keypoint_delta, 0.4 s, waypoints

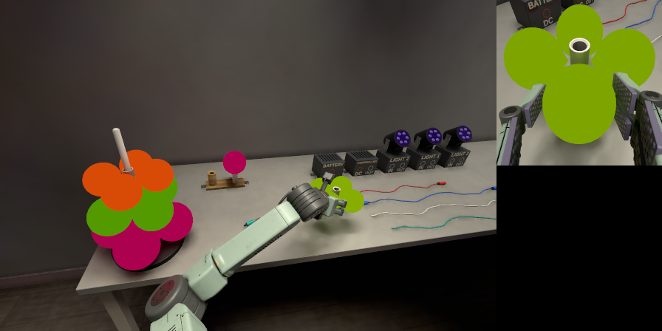R 263 471 581, 52 53 67, 79 0 -62, 70. Base. Head -9 30. Camera 586, 0 50 87, 100 0 0

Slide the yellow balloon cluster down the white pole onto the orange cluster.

R371412477503499497497499504
